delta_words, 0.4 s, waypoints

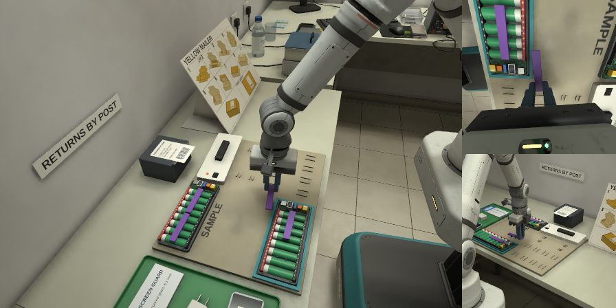R 80 600 541, -1 100 0, -98 -1 20, 15. Base. Camera 1408, -3 66 75, 100 5 0

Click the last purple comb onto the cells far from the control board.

R right 10 up 18 near 119 tipaway 1 cw 5 tipleft 4 close 7
